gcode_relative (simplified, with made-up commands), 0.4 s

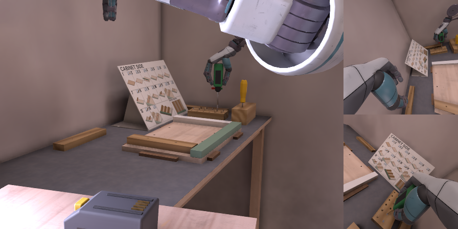R 895 -345 1030, 0 0 -100, 73 69 0, 36, tips 23 28 153, 29 84 154, 6 85 155. L 733 278 1313, 0 1 -100, -91 41 0, 46, tips 21 -25 153, 29 -91 154, 6 -92 155. Base. Camera -450 855 1259, 80 -56 -21, -57 -82 0

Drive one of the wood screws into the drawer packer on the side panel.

T1 G91 G1 X0.2 Y0.0 Z-9.6 A0.0 B0.0 C0.0 S21.0
T1 M100 (thumb) -1.1 -0.1 0.0
T2 G91 G1 X0.0 Y0.0 Z0.0 A0.0 B0.0 C0.0 S46.8
